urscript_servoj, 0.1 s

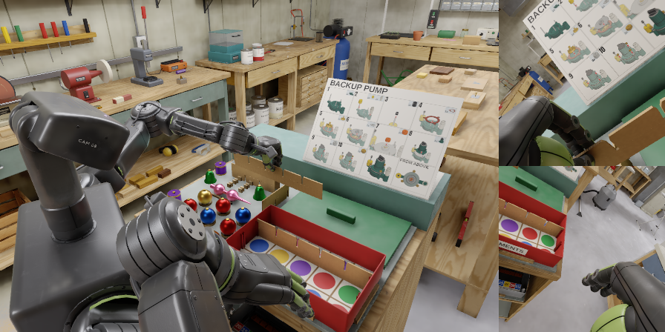R joints 145 78 -72 142 -59 108 -110, 218 -259 1125, 0 0 -100, 100 0 0, 96, tips 15 -12 123, 21 106 124, 4 106 125, -13 107 122, -28 104 102. L joints 111 47 -102 111 49 -85 87, 566 234 1026, 29 14 -95, -88 -34 -32, 0, tips 15 -40 124, 24 -53 125, 7 -53 124, -10 -42 56, -22 -42 51. Torso joints 344. Base. Camera 72 -526 1531, 41 77 -48, 87 -49 -3
servoj([2.5236, 1.3656, -1.2538, 2.4840, -1.0234, 1.8816, -1.9262]) # right
rq_move(0) # right
set_thumb([0.015, -0.012, 0.123]) # right
set_index([0.021, 0.106, 0.124]) # right
set_middle([0.004, 0.106, 0.125]) # right
set_ring([-0.013, 0.107, 0.122]) # right
set_little([-0.028, 0.104, 0.102]) # right
servoj([1.9404, 0.8136, -1.7857, 1.9346, 0.8487, -1.4755, 1.5197]) # left
rq_move(255) # left
set_thumb([0.015, -0.040, 0.124]) # left
set_index([0.024, -0.053, 0.125]) # left
set_middle([0.007, -0.053, 0.124]) # left
set_ring([-0.010, -0.042, 0.056]) # left
set_little([-0.022, -0.042, 0.051]) # left
set_torso([0.344])
set_base([0.000, 0.000, 0.0000])

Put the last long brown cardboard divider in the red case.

servoj([2.5241, 1.3649, -1.2535, 2.4823, -1.0228, 1.8825, -1.9264]) # right
servoj([1.9534, 0.7030, -1.7600, 1.9543, 0.9336, -1.5708, 1.6015]) # left
set_thumb([0.016, -0.055, 0.118]) # left
set_index([0.022, -0.046, 0.122]) # left
set_middle([0.006, -0.048, 0.121]) # left
set_ring([-0.010, -0.041, 0.057]) # left
set_little([-0.021, -0.042, 0.051]) # left
